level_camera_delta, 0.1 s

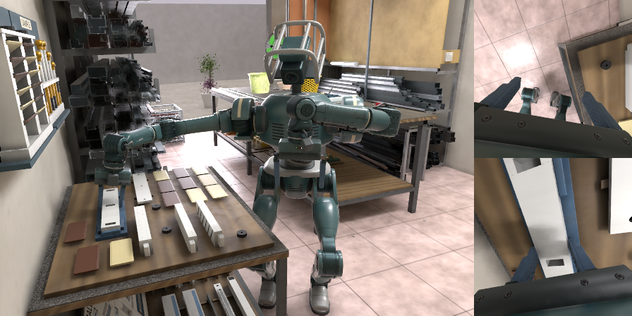R -447 485 1080, -19 98 -8, 92 20 32, 54. L 162 361 905, 0 100 0, -98 0 20, 110. Base. Camera 532, -1 30 95, 100 3 0

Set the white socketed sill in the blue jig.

R501502500500500500514 L500500500 B500500500
